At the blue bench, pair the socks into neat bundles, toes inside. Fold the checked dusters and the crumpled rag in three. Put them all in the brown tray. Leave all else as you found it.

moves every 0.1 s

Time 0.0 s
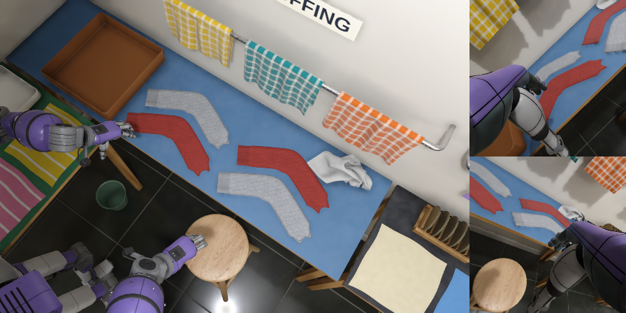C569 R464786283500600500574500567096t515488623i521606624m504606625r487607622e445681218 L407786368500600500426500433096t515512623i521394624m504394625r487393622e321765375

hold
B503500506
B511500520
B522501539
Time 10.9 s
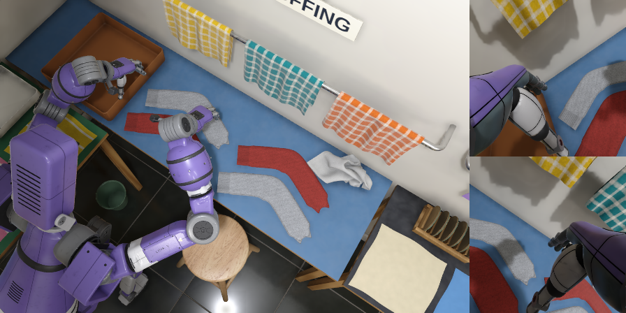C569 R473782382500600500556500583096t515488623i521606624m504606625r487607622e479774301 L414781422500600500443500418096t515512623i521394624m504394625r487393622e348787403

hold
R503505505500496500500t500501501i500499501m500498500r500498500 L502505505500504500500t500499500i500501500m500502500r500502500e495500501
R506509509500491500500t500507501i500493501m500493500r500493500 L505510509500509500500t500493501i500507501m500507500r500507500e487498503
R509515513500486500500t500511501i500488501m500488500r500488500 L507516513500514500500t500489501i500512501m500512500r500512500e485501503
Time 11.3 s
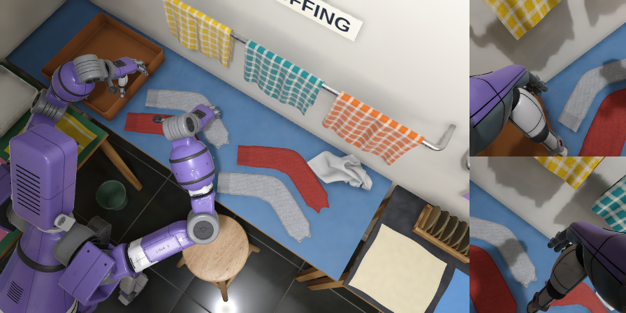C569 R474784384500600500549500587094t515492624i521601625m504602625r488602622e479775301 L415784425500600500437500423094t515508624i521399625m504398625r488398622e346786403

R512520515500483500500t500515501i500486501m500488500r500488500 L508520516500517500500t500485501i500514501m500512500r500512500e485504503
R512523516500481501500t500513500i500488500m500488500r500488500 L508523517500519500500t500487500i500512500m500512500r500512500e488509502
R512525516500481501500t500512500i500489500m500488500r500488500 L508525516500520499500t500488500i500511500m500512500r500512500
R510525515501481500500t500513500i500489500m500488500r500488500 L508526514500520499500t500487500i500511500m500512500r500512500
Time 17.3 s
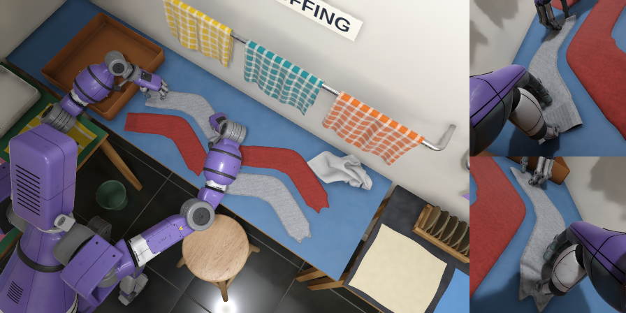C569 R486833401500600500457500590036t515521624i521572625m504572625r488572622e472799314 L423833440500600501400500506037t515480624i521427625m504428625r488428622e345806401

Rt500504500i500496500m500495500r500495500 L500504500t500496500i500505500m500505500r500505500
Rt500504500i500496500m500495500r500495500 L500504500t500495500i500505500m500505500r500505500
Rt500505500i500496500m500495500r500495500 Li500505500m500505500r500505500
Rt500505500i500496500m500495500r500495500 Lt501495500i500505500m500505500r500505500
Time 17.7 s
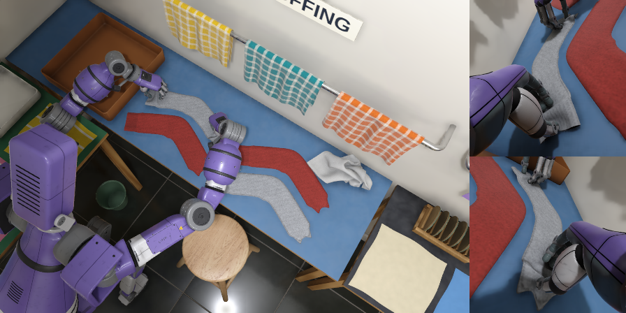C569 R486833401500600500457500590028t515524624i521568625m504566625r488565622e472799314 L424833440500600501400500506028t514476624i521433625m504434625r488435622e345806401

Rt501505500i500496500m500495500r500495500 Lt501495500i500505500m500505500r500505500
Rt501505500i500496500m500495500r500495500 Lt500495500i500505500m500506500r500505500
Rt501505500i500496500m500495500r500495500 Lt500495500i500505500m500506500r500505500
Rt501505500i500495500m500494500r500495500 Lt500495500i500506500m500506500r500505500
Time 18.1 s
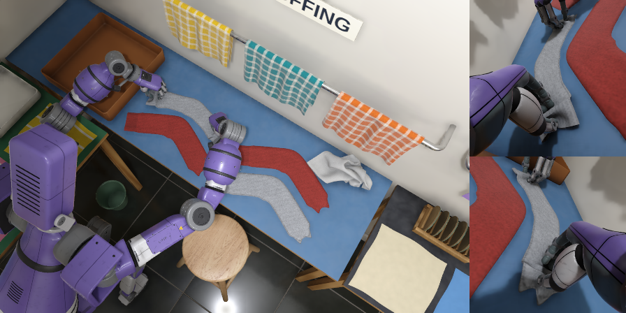C569 R486833401500600500457500590017t515530624i521563625m504561626r488558622e472799314 L424833440500600501400500506017t515471625i521438626m504440626r488442622e345806401

Rt500505500i500495500m500494500r500494500 Lt500494500i500506500m500506500r500505500
Rt500505500i500495500m500494500r500494500 Lt500494500i500506500m500506500r500505500
Rt500505500i500495500m500494499r500494500 Lt500494499i500507499m500507499r500506500
Rt500506500i500494500m500494499r500494499 Lt500494500i500507499m500507499r500506500
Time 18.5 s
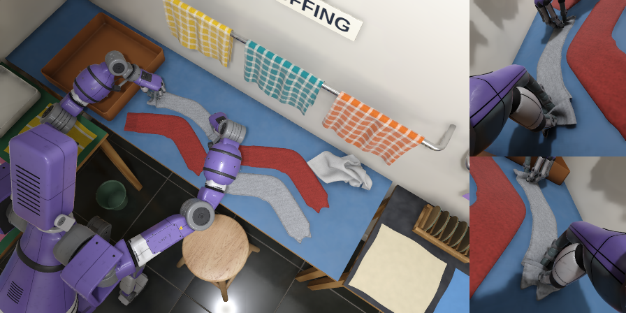C569 R486833401500600500457500590007t515535625i521558626m504556626r487552622e472799314 L424833440501600501400501506005t515465625i521444626m504445626r488448622e345806401

Rt500506500i500494500m500494500 Lt500494500i500507499m500507499r500505500
Rt500507499i500493499m500494499 Li500506499m500506499
Rt500508499i500492498m500494499 Lt500492499i500507498m500501499
R502505499t500505499m500498499r500499500 Lt502482494i499511496m501506497
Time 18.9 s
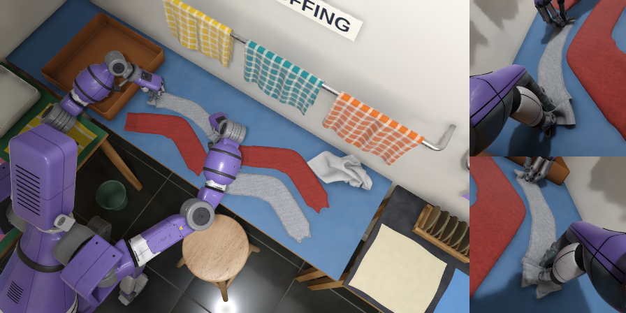C569 R486833401500600501457499590001t515537626i521554626m504552626r487548621e472799314 L424833440501600501400500506000t515463626i522447626m504448626r487453622e345806401

R502504499t502519493i499489496m500494497 Lt504469486i498518492m501511494
Rt504533485i498481492m501490494 L499504501t506459478i497525488m501515493
Rt505542477i497476488m501486493
Lt506460478m501514493
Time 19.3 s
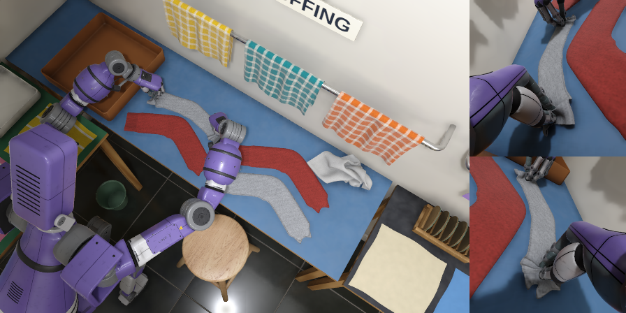C569 R486833401500600500457500590000t515539625i521553626m507551626r487547622e472799314 L424833440500600501400500506000t515462625i521448626m506449626r487453622e345806401

Rt505540478m500487493
Rt504540478
hold
hold
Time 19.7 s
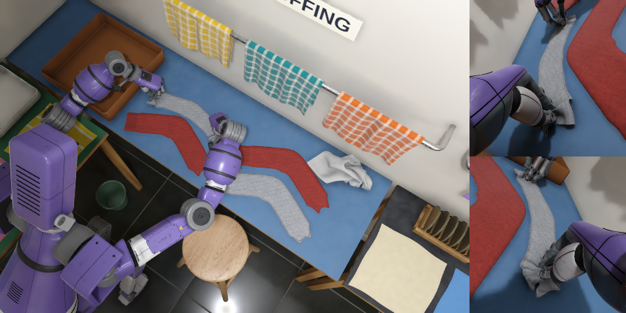C569 R486833401500600500457500590000t514540625i521553626m503551626r487547622e472799314 L424833440500600501400500506000t515461625i521447626m506449626r487453622e345806401

R501505500i497476488
L499505501
R501504499
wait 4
R502505500 L499504500
hold
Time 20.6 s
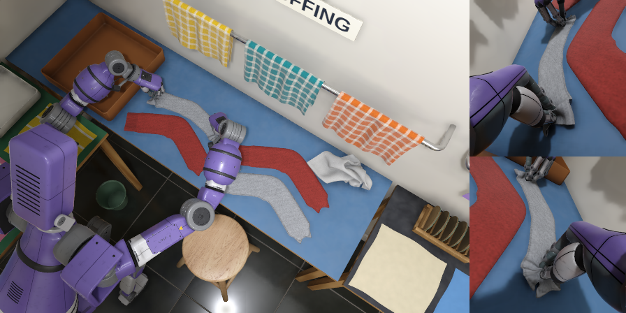C569 R486833401500600500457500590000t514540625i521553626m503551626r487547622e472799314 L424833440500600501400500506000t515461625i521447626m506449626r487453622e345806401

hold
R501504500 L500505501
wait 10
R501499501 L501499501
R500493503 L503493500
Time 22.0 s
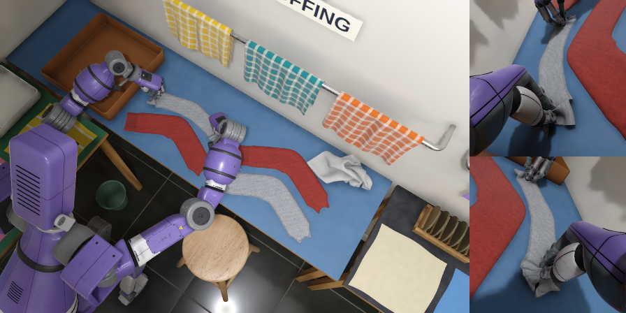C569 R486833401500600500457500590000t514541625i521553626m503551626r487547622e472798314 L424833441500600500400500506000t515461625i521447626m506449626r487453622e346806401

R499484504 L505484500
R498477504 L505477499
R498474503 L504475498
R497475503 L503476498
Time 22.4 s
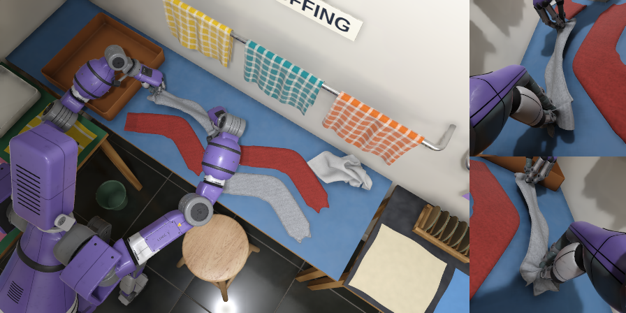C569 R485824403500600500457500590000t514541625i521553626m503551626r487547622e471794317 L426824440500600500400500506000t515461625i521447626m506449626r487453622e348801401

R497475503 L503475497
R497475502 L502474497
R498475501 L502474497
R497475500 L501475498
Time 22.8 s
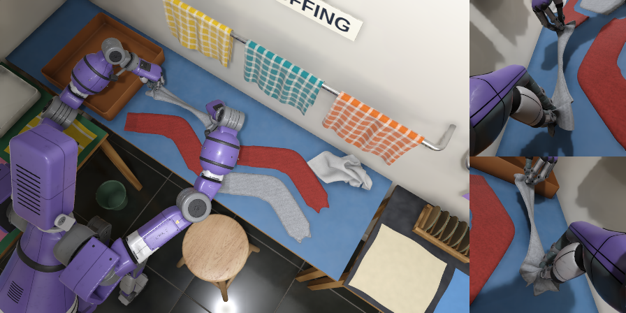C569 R484813403500600500457500590000t514541625i521553626m503551626r487547622e470788319 L427813439500600500400500506000t515461625i521447626m506449626r487453622e350795401

R497476500 L501477498
R497479499 L500479498
R498483499 L500483498
R499488498 L500488498
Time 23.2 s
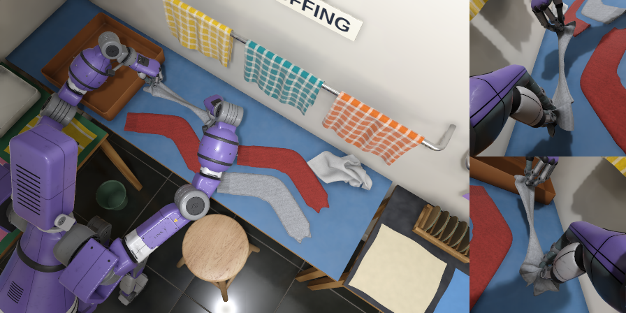C569 R483805403500600500457500590000t514541625i521553626m503551626r487547622e469783320 L427805438500600500400500506000t515461625i521447626m506449626r487453622e352790401

R499493499 L500493499
hold
hold
hold
R499492501 L501492499
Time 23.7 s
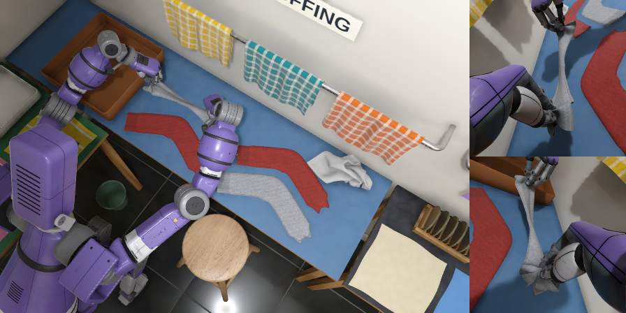C569 R483804403500600500457500590000t514541625i521553626m503551626r487547622e469782320 L427804438500600500400500506000t515461625i521447626m506449626r487453622e352789401

R498484502 L502484499
R497479502 L503479498
R497482501 L502481499
R499488501 L502488499
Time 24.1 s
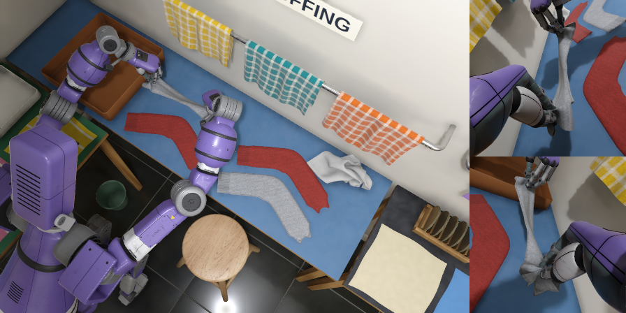C569 R482797404500600500457500590000t514541625i521553626m503551626r487547622e467777322 L428797437500600500400500506000t515461625i521447626m506449626r487453622e355783400

hold
hold
R500500500
hold
B498496500
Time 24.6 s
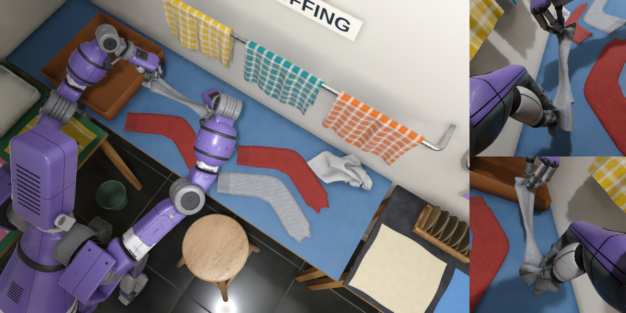C569 R482796404500600500457500590000t514541625i521553626m503551626r487547622e466776323 L428796437500600500400500506000t515461625i521447626m506449627r487453622e355783400

B496490500
L500499499 B493481500
B490474500
B487469500
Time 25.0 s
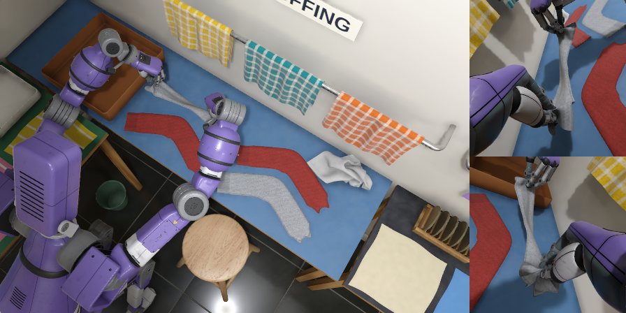C569 R485796398500600500457500590000t514541625i521553626m503551626r487547622e470776317 L431796432500600500400500506000t515461625i521447626m506449627r487453622e359783394

B487468500
B487468500
B488470500
B490474500
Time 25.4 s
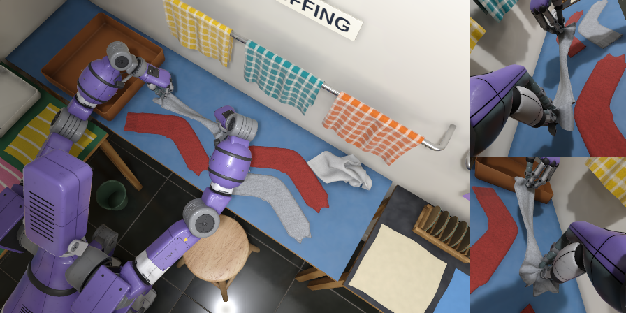C569 R494796386500600500457500590000t514541625i521553626m503551626r487547622e478776305 L440796419500600500400500506000t515461625i521447626m506449627r487453622e367783382

B492481500
B495489500
hold
B501499500
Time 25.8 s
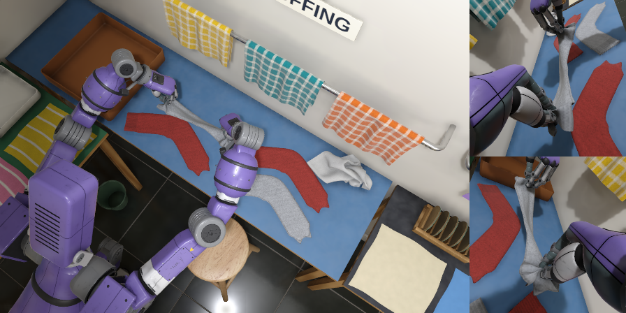C569 R497796380500600500457500590000t514541625i521553626m503551626r487547622e481776300 L443795414500600501400500506000t515461625i521447626m506449627r487453622e370783377

B501497500
B500495500
B500493500
B500491500
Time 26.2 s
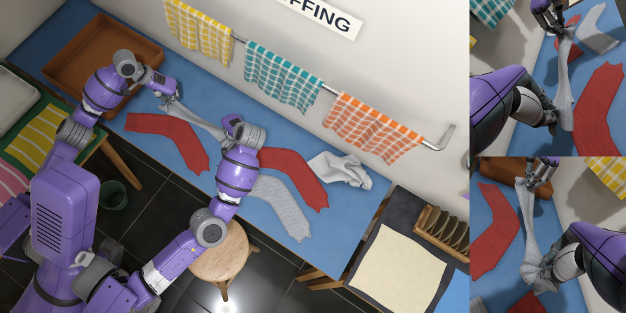C569 R498796380500600500457500590000t514541625i521553626m503551626r487547622e483776299 L444796414500600500400500506000t515461625i521447626m506449627r487453622e372783376

B500490500
B500490500
B500490500
L500500500 B500489500
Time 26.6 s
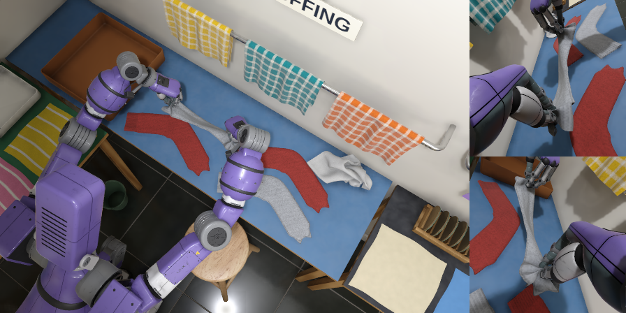C569 R502796378500600500457500590000t514541625i521553626m503551626r487547622e486776297 L448796411500600500400500506000t515461625i521447626m506449627r487453622e375783374

B500489500
B500490500
B500492500
B500493500
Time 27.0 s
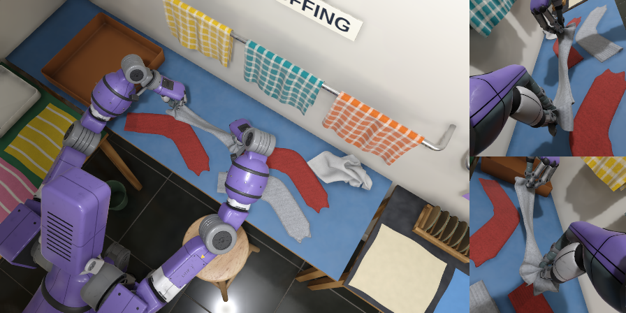C569 R505796375500600500457500590000t514541625i521553626m503551626r487547622e490776294 L451796409500600500400500506000t515461625i521447626m506449627r487453622e379783372

B500495500
B500496500
hold
hold
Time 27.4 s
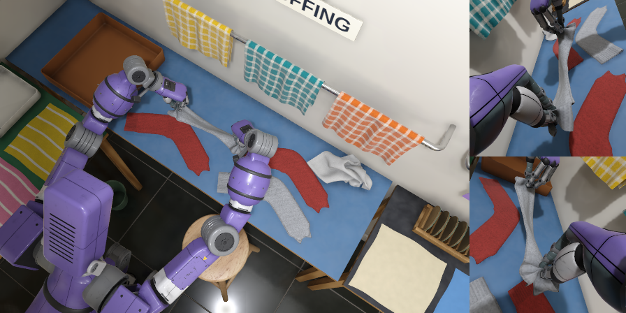C569 R507796374500600500457500590000t514541625i521553626m503551626r487547622e491776293 L453796408500600500400500506000t515461625i521447626m506449627r487453622e380783371

hold
B500499500
hold
B500498500
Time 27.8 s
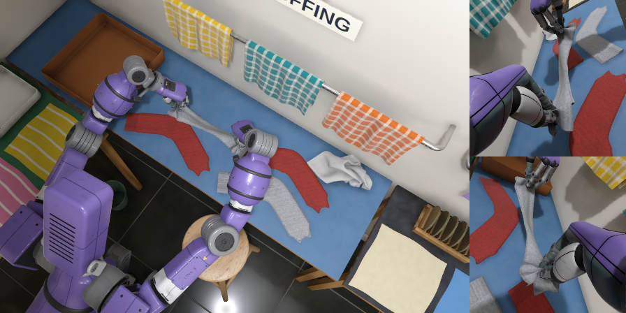C569 R507796374500600500457500590000t514541625i521553626m503551626r487547622e491776293 L453796408500600500400500506000t515461625i521447626m506449627r487453622e380783371

B500498500
B500497500
B500497500
B500497500
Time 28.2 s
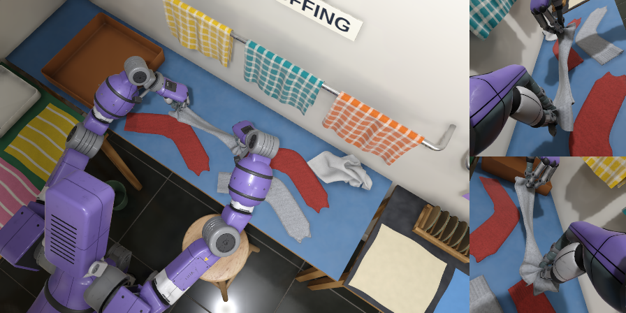C569 R507796374500600500457500590000t514541625i521553626m503551626r487547622e492776293 L453796407500600500400500506000t515461625i521447626m506449627r487453622e381783370

B500497500
B500497500
B500496500
B500496500
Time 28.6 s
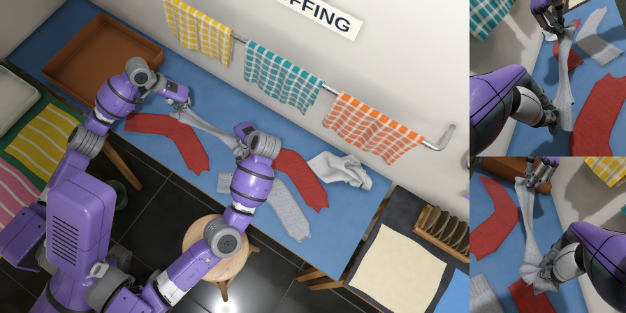C569 R509796373500600500457500590000t514541625i521553626m503551626r487547622e493776292 L455796407500600500400500506000t515461625i521447626m506449627r487453622e382783369

B500495500
B500495500
B500495500
B500495500
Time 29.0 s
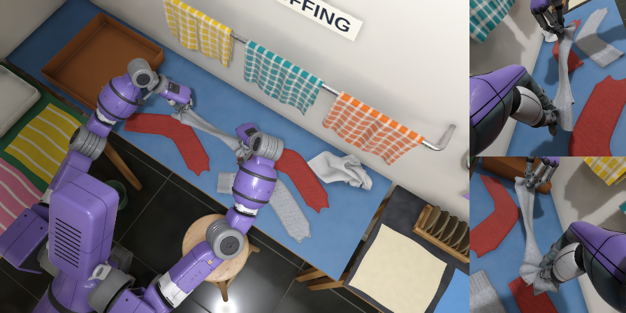C569 R510796372500600500457500590000t514541625i521553626m503551626r487547622e495776291 L456796406500600500400500506000t515461625i521447626m506449627r487453622e384783368

B500495500
B500495500
B500494500
B500494500
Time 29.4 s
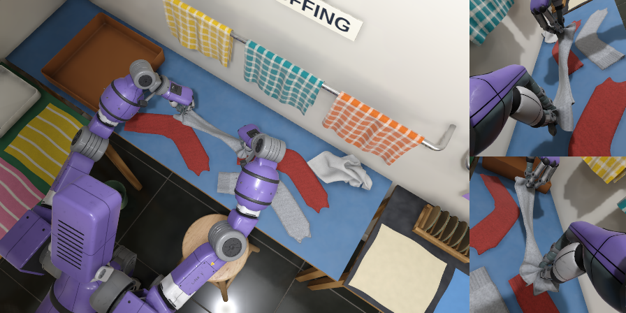C569 R512796371500600500457500590000t514541625i521553626m503551626r487547622e497776290 L458796404500600500400500506000t515461625i521447626m506449627r487453622e386783367

B500494500
B500494500
B500494500
B500494500
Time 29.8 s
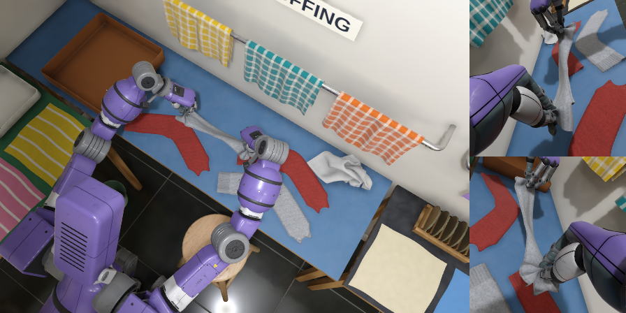C569 R514796369500600500457500590000t514541625i521553626m503551626r487547622e499776288 L460796403500600500400500506000t515461625i521447626m506449627r487453622e388783366

B500495500
B500495500
B500495500
B500494500
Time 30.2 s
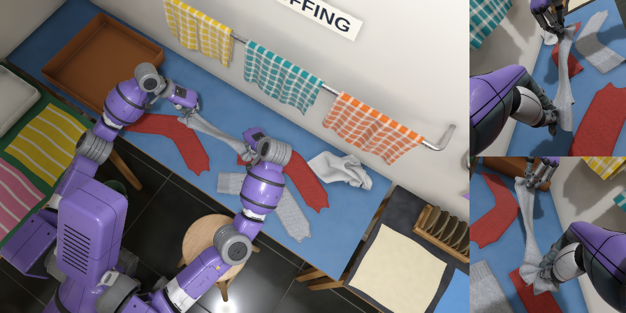C569 R516796368500600500457500590000t514541625i521553626m503551626r487547622e500776287 L462796402500600500400500506000t515461625i521447626m506449627r487453622e390783364

B500501500
hold
hold
hold
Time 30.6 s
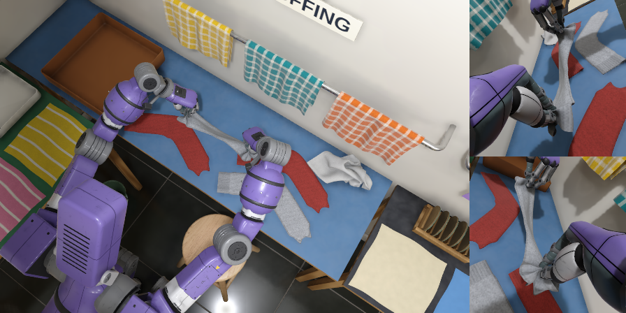C569 R515796368500600500457500590000t514541625i521553626m503551626r487547622e500776287 L461796402500600500400500506000t515461625i521447626m506449627r487453622e389783365

hold
hold
hold
hold
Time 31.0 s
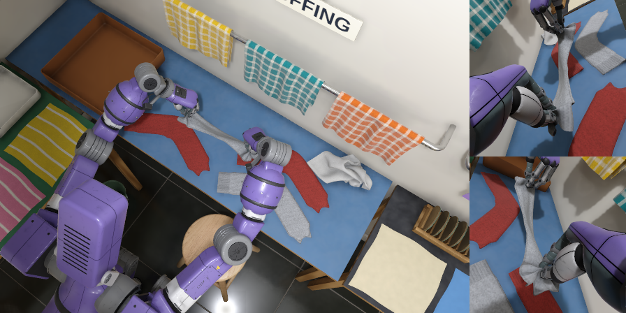C569 R516796368500600500457500590000t514541625i521553626m503551626r487547622e500776287 L462796402500600500400500506000t515461625i521447626m506449627r487453622e389783364

hold
hold
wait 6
B500501500
B500504500
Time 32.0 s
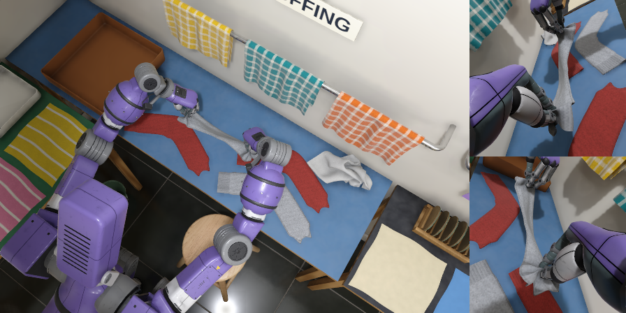C569 R516796368500600500457500590000t514541625i521553626m503551626r487547622e500776287 L462796402500600500400500506000t515461625i521447626m506449627r487453622e389783365

B500506500
B500506500
B500499500
hold
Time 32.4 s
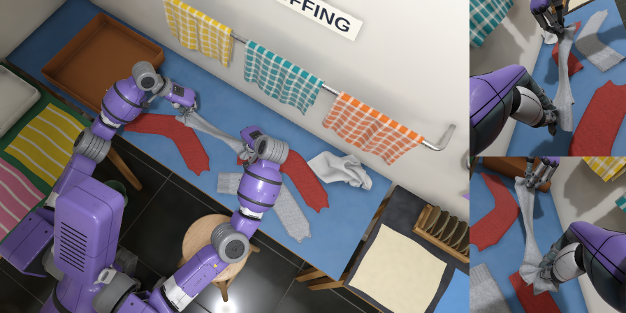C569 R514795369500600500457500590000t514541625i521553626m503551626r487547622e499776288 L460796403500600500400500506000t515461625i521447626m506449627r487453622e388783366

hold
hold
hold
hold
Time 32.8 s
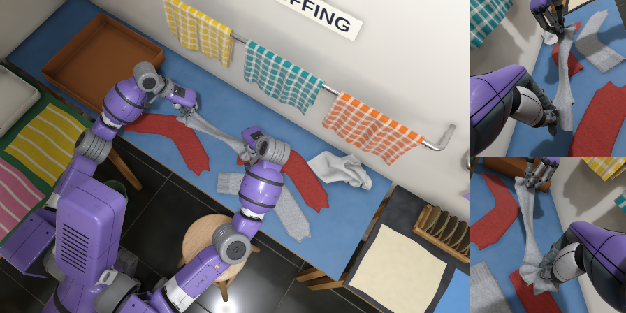C569 R515796369500600500457500590000t514541625i521553626m503551626r487547622e499776288 L461796402500600500400500506000t515461625i521447626m506449627r487453622e389783365

hold
hold
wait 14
B498499500
B491495500
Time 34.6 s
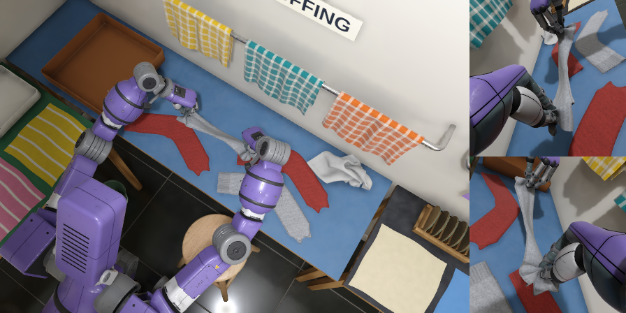C569 R515796369500600500457500590000t514541625i521553626m503551626r487547622e499776287 L461796402500600500400500506000t515461625i521447626m506449627r487453622e389783365

B483490500
B480488500
B487492500
B496494500
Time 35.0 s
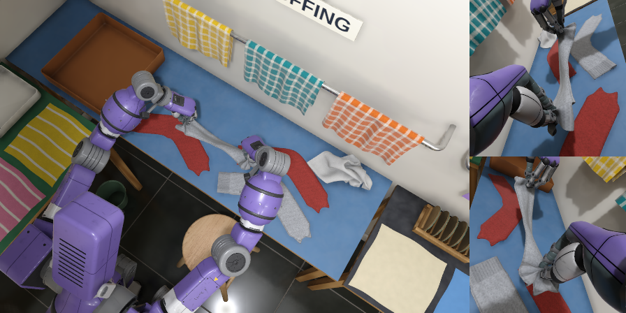C569 R514795361500600500457500590000t514541625i521553626m503551626r487547622e499776280 L460795394500600501400500506000t515461625i521447626m506449627r487453622e388783357

B501491500
B502483500
B501475500
B500470500
